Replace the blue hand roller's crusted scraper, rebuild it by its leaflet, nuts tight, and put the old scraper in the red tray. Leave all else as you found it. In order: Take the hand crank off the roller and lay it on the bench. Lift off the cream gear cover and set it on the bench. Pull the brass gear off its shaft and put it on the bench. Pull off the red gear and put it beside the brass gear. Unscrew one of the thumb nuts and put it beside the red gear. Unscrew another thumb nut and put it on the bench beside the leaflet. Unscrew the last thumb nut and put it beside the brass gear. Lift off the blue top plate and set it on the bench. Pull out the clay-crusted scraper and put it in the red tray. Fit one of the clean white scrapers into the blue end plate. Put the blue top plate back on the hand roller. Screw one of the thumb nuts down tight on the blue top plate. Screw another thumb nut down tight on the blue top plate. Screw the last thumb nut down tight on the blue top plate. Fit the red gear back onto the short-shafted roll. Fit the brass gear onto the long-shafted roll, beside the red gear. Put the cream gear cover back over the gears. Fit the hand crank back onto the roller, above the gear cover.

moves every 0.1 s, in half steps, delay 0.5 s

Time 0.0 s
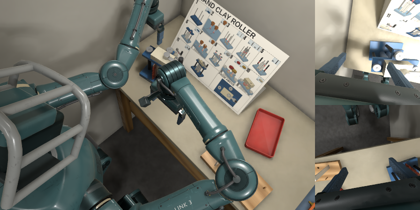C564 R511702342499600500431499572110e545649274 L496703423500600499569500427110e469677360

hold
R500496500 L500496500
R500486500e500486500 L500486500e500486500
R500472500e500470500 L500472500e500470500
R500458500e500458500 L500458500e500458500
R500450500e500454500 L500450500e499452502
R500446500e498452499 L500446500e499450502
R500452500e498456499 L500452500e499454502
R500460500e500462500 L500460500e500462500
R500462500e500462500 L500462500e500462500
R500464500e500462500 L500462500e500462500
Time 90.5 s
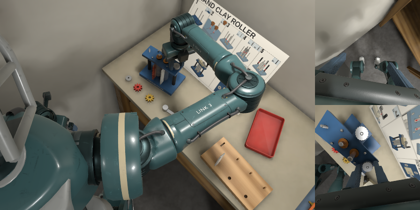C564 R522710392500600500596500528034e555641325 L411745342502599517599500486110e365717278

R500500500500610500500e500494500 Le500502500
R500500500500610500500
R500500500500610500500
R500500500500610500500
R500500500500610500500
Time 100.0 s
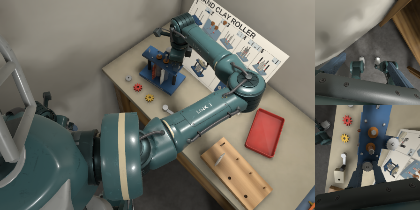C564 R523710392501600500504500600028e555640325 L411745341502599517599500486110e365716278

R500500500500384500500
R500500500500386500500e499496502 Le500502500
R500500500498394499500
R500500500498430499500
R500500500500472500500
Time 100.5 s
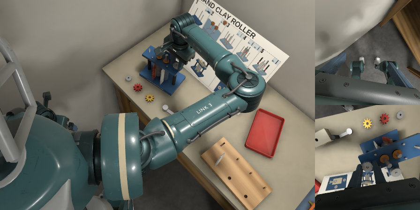C564 R522710392500600500423500563028e555640325 L411745342502599517599500486110e365717278

hold
hold
R500500500500522500514
R500500500500548500506
R500500500500578500500
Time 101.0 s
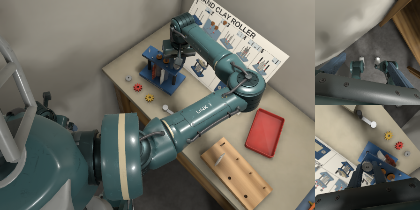C564 R522710392500600500401500486028e555640325 L411745342502599517599500486110e365717278

R500500500500598500500
R500500500500608500500
R500500500500610500500e500494500 Le499500502
R500500500500610500500
R500498500500610500500
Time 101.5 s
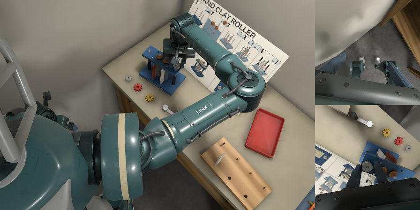C564 R522710392500600500401500517034e555640325 L411745342502599517599500486110e365717278

R500500500500612500500
R500500500500612500500
R500500500500610500500
R500500500500610500500e502496501
R500500500500610500500
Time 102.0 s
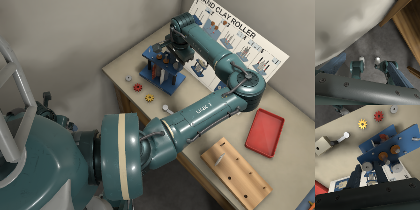C564 R522710392500600500459500591034e555640326 L411745342502599517599500486110e365717279

R500500500502610501500
R500500500501610498500
R500500500500610500500
R500500500500612500500e499494502 Le500502500
R500502500500612500500
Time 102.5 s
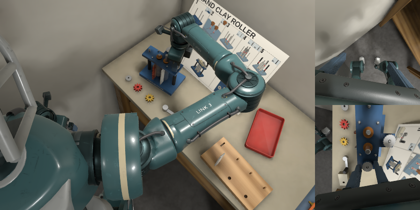C564 R522710392500600500555500584034e555640326 L411745342502599517599500486110e365717279

R500500500500610500500
R500500500500610500500
R500500500500610500500
R500500500500610500500
R500500500500610500500e502498501
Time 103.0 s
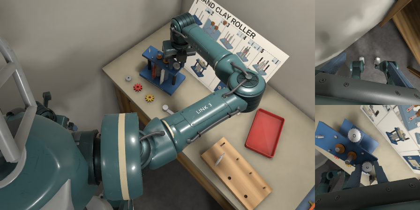C564 R522710392500600500600500499034e555640326 L411745341502599517599500486110e365717279

R500500500500610500500
R500500500500610500500
R500500500500612500500
R500500500500612500500e501496503
R500500500500606500500
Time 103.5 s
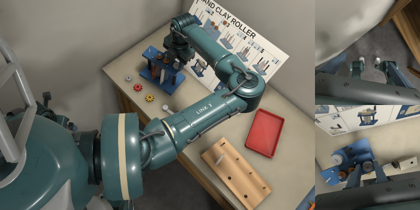C564 R522710392500600500554500416034e555640325 L411745342502599517599500486110e365717279

R500500500500582500500
R500500500500550500490
R500500500500510500500
R500500500500472500500
R500500500500432500500
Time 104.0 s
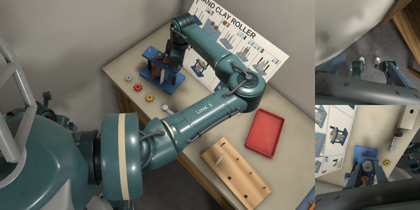C564 R522710392500600501459501409034e555640325 L411745342502599517599500486110e365717279

R500500500500402500500
R500500500500388500495e499494502 Le500502500
R502500501500386500500
R502500501500386500500
R502500501500386500500
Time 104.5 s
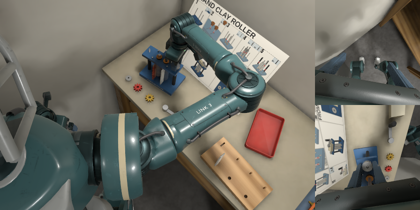C564 R522710392500600500453500412028e555640325 L411745341502599517599500486110e365717279

R502500501501384498500
R501500503501384498500
R499500502500386500500e501498503
R499500502500386500500
R500500500500386500500
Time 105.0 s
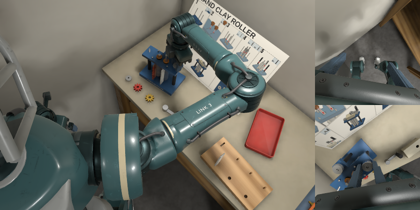C564 R522710392500600500557500418028e555640325 L411745341502599517599500486110e365717279

R500500500500384500500
R500500500500384500500e502496501
R500500500500386500500
R500500500500386500500
R500500500500386500500
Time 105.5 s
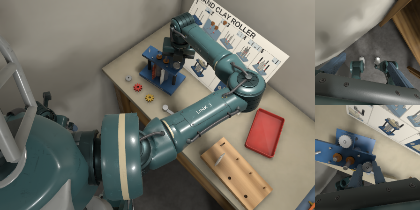C564 R522710392500600500600500507026e555640325 L411745342502599517599500486110e365717279

R500500500500384500500
R500500500500384500500e499494502 Le500502500
R500500500500386500500
R500500500500386500500
R500500500500386500500
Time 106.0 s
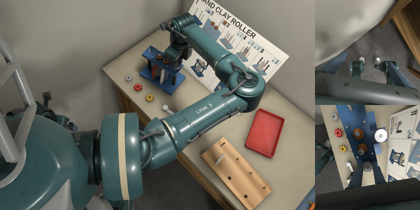C564 R522710392500600500544500590026e555640325 L411745342502599517599500486110e365717279

R502500501500386500500
R501500503500384500500
R499500502500384500500e501498503
R499500502500386500500
R499500502500392500500
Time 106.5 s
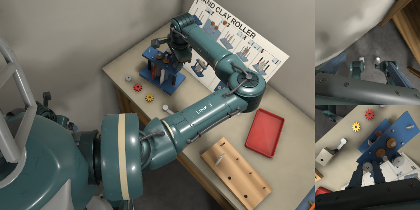C564 R522710392500600500446500584026e555640325 L411745341502599517599500486110e365717279

R499500502500430500500
hold
hold
hold
R499500502500522500515
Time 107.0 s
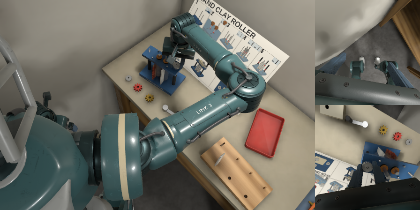C564 R522710392500600500400500507026e555640325 L411745341502599517599500486110e365717279

R499500502500550500508
R499500502500580500500e501496503
R500500500500602500500
R500500500501612498500
R500500500500614500500
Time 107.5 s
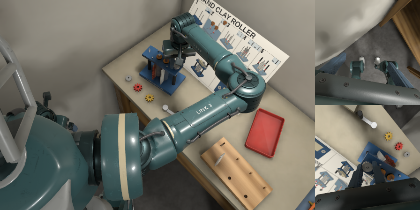C564 R522710392500600500401500487026e555640325 L411745341502599517599500486110e365717279

R500500500500614500500e502498501
R501500498500614500500
R500500500500612500500
R500500500500614500500
R500500500500614500500e502496501
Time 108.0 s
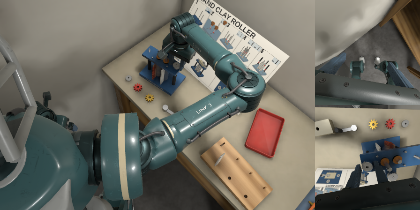C564 R522710392500600500429500571034e555640325 L411745342502599517599500486110e365717279

R500500500500614500500
R500500500500614500500
R500500500500614500500
R500500500501614498500
R500500500501614498500e501496503
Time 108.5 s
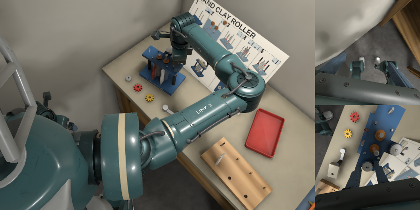C564 R522710392500600500514500599034e555641325 L411745342502599517599500486110e365717279

R500500500500614500500
R500500500502614501500
R500500500500614500500
R500500500500612500500
R500500500500612500500e499494502 Le500502500
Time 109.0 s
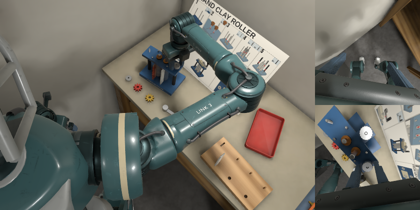C564 R522710392500600500592500539034e555641325 L411745342502599517599500486110e365717279

R500500500500610500500
R500500500500584500500
R500500500500552500489
R500500500500512500500
R500500500500474500500
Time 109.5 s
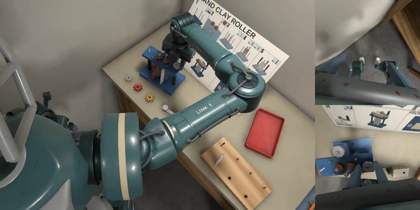C564 R522710392500600500575500434034e555640325 L411745342502599517599500486110e365717279

R500500500500436500500
R500500500500408500500
R500500500500394500494
R500500500500390500500e501498503
R500500500500390500500
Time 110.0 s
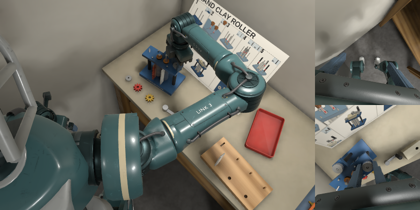C564 R523710392500600500545500411028e555640325 L411745342502599517599500486110e365717279

R500500500500392500500
R500500500500392500500
R500500500500392500500e501498503
R500500500500390500500
R500500500500390500500
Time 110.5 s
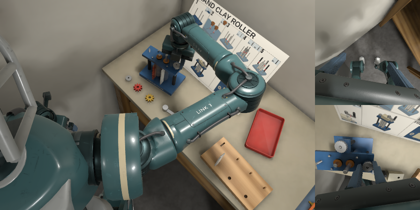C564 R522710392500600500597500476028e555640325 L411745342502599517599500486110e365717279

R500500500500392500500
R500500500500392500500e501496503
R500500500500392500500
R500500500500390500500
R500500500500390500500
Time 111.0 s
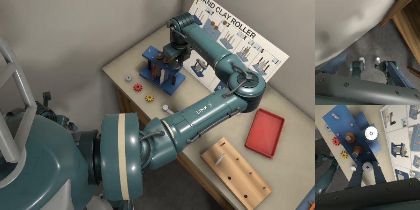C564 R522710392500600500574500567028e555640325 L411745342502599517599500486110e365717279

R500500500500392500500
R500500500500392500500
R500498500500390500500e499494502 Le500502500
R499498502500390500500
R499498502500392500500
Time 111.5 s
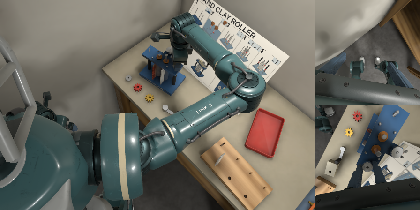C564 R522710392500600500486500599028e555640325 L411745342502599517599500486110e365717279

R499498502500392500500
R500500500500398500500
R500500500500434500500
hold
hold
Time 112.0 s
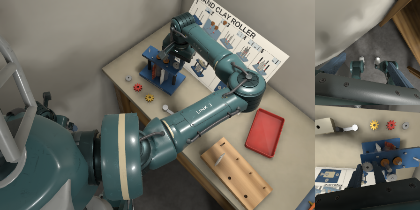C564 R522709392500600500410500543028e555640325 L411745341502599517599500486110e365717279

hold
R499498502
R500496500
hold
hold
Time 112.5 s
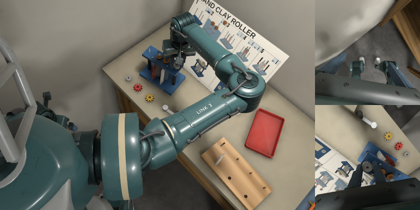C564 R522709392500600500401500486028e555640325 L411745342502599517599500486110e365717279

R500498500
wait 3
R500494500
R500488500
R500480500
R500478500
R500484500
